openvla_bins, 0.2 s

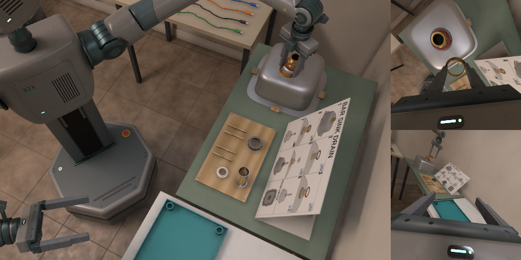R -311 245 963, 97 -14 21, 25 55 -79, 128. L 345 -228 1260, 2 50 86, 60 69 -41, 57. Base. Camera 1194, -2 -50 -87

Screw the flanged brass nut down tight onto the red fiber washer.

128 128 128 128 128 128 255 141 106 139 127 114 103 94 128 128 128
